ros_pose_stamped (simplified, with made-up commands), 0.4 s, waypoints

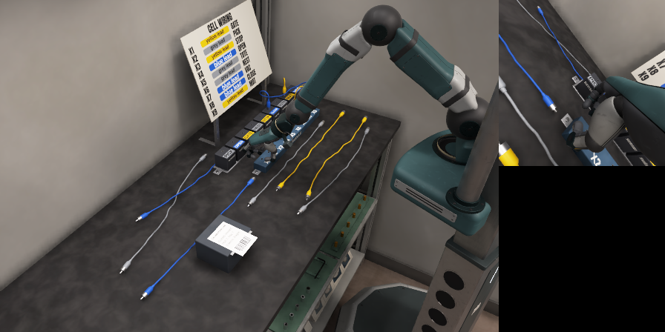R 553 294 61, 2 -3 -100, 85 53 0, 16, tips 17 25 106, 17 69 107, 6 44 74. Base. Camera -352 1096 1027, 59 -50 -63, -64 -77 0
pose: {position: {x: 0.5532, y: 0.2938, z: 0.0614}, orientation: {x: 0.483, y: 0.876, z: -0.008, w: 0.016}}
gripper: {position: 0.0164}
thumb: {thumb_x: 0.0168, thumb_y: 0.0251, thumb_z: 0.1061}
index: {index_x: 0.0170, index_y: 0.0692, index_z: 0.1075}
middle: {middle_x: 0.0065, middle_y: 0.0438, middle_z: 0.0741}
base: {forward: 0.0000, left: 0.0000, turn_left: 0.000}

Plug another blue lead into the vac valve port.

pose: {position: {x: 0.5427, y: 0.3409, z: 0.0182}, orientation: {x: 0.448, y: 0.894, z: -0.010, w: 0.016}}
gripper: {position: 0.0161}
thumb: {thumb_x: 0.0162, thumb_y: 0.0253, thumb_z: 0.1061}
index: {index_x: 0.0166, index_y: 0.0696, index_z: 0.1072}
middle: {middle_x: 0.0065, middle_y: 0.0438, middle_z: 0.0742}
